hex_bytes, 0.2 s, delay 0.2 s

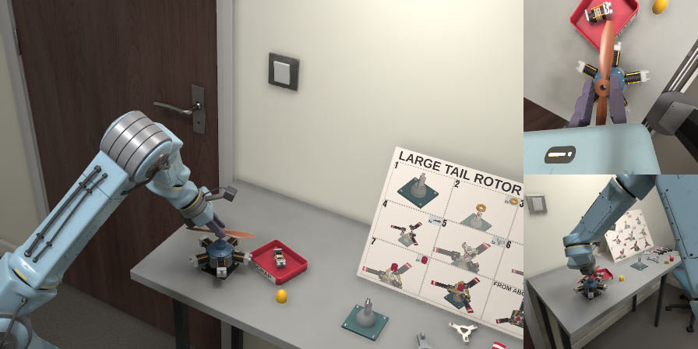R -75 974 1260, 58 81 6, 10 0 -99, 23. Camera 1092, 1 54 84, 100 -2 0

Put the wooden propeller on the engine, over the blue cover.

7CE801842800800800FFF
